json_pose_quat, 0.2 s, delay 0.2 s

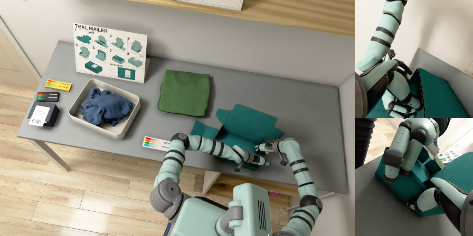R 543 -121 26, 0 0 -100, -3 100 0, 4, tips 12 33 103, 17 50 105, 3 50 104. L 480 -131 58, 35 -28 -89, -12 93 -34, 32, tips 13 -9 91, 13 -70 92, 5 -37 59. Base. Camera -124 168 1496, 41 13 -90, 39 -92 5
{"right": {"position": [0.543, -0.121, 0.026], "rotation": [0.000, -0.014, 1.000, 0.002], "gripper": 0.004, "thumb": [0.012, 0.033, 0.103], "index": [0.017, 0.050, 0.105], "middle": [0.003, 0.050, 0.104]}, "left": {"position": [0.480, -0.131, 0.058], "rotation": [0.166, -0.091, 0.969, -0.160], "gripper": 0.032, "thumb": [0.013, -0.009, 0.091], "index": [0.013, -0.070, 0.092], "middle": [0.005, -0.037, 0.059]}, "base": [0.000, 0.000, 0.000]}

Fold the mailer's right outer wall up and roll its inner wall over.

{"right": {"position": [0.544, -0.122, 0.012], "rotation": [-0.003, -0.014, 1.000, -0.001], "gripper": 0.000, "thumb": [0.013, 0.035, 0.102], "index": [0.018, 0.046, 0.103], "middle": [0.003, 0.047, 0.103]}, "left": {"position": [0.480, -0.129, 0.045], "rotation": [0.165, -0.093, 0.969, -0.160], "gripper": 0.030, "middle": [0.006, -0.034, 0.068]}}
